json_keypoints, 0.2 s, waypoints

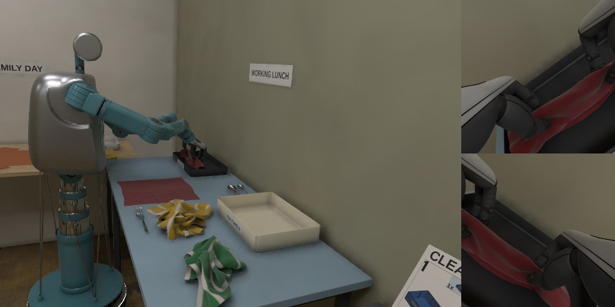R 614 0 45, 0 17 -99, 100 0 0, 2, tips 13 35 125, 20 51 126, 4 53 125. L 612 135 46, 0 -17 -99, -100 0 0, 4, tips 17 -34 124, 22 -55 126, 3 -50 126. Base. Camera 49 -1762 551, 38 89 -24, 92 -38 5
{"right": {"points": [613.8, -20.1, 163.2, 602.5, 0.3, 45.0, 624.8, 0.2, 45.0], "thumb": [13.3, 34.9, 124.7], "index": [20.2, 50.8, 125.8], "middle": [4.2, 53.5, 124.9]}, "left": {"points": [612.5, 155.2, 164.7, 600.3, 134.6, 46.5, 623.9, 134.6, 46.4], "thumb": [17.1, -34.0, 124.1], "index": [22.0, -55.0, 125.5], "middle": [3.5, -50.2, 125.9]}, "base": [0.0, 0.0, 0.000]}

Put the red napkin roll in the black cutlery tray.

{"right": {"points": [621.5, -20.2, 157.8, 611.4, 0.2, 39.5, 631.4, 0.2, 39.5], "thumb": [16.6, 51.1, 119.6], "index": [19.6, 39.0, 121.6], "middle": [4.4, 50.5, 123.5]}, "left": {"points": [620.6, 154.9, 159.9, 610.3, 134.5, 41.7, 630.3, 134.6, 41.7], "thumb": [15.9, -46.9, 120.2], "index": [20.3, -46.0, 122.3], "middle": [4.3, -44.1, 122.8]}, "base": [-0.1, 0.0, 0.000]}
